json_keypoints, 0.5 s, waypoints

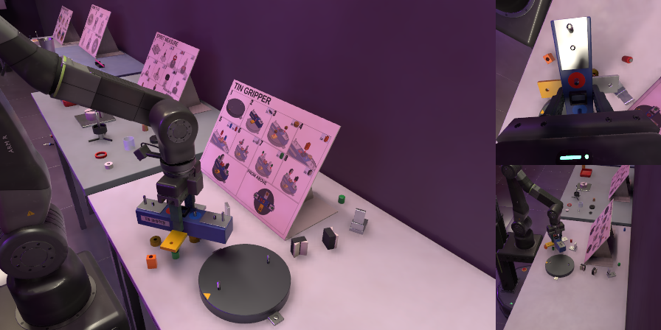R 336 -113 103, 0 0 -100, 83 56 0, 48. Base. Camera 59 -695 613, 53 68 -51, 79 -61 0
{"arm": {"points": [335.9, -113.9, 223.2, 308.0, -132.5, 103.1, 364.0, -94.5, 103.3]}, "base": [0.0, 0.0, 0.000]}

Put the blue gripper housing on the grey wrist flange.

{"arm": {"points": [378.4, -256.1, 226.8, 349.5, -256.7, 106.8, 407.2, -255.8, 106.8]}, "base": [0.1, -0.1, -0.001]}
